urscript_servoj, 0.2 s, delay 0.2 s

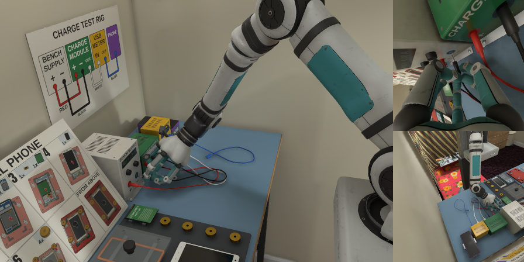R joints 33 45 101 75 47 86, 678 -171 43, 56 47 -68, -81 15 -56, 0, tips 0 -1 128, 14 -3 148, 9 9 132, -9 6 132, -18 -6 147. Torso joints 647. Base. Camera 272 520 647, 30 -81 -50, -94 -33 -4
servoj([0.5683, 0.7826, 1.7589, 1.3139, 0.8175, 1.4933])
rq_move(255)
set_thumb([0.000, -0.001, 0.128])
set_index([0.014, -0.003, 0.148])
set_middle([0.009, 0.009, 0.132])
set_ring([-0.009, 0.006, 0.132])
set_little([-0.018, -0.006, 0.147])
set_torso([0.647])
set_base([0.000, 0.000, 0.0000])

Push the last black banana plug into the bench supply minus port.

servoj([0.5649, 0.7812, 1.7613, 1.3312, 0.8076, 1.4838])
set_thumb([0.000, 0.002, 0.126])
set_index([0.012, -0.003, 0.147])
set_middle([0.004, 0.004, 0.127])
set_ring([-0.001, 0.001, 0.127])
set_base([0.000, 0.000, 0.0004])
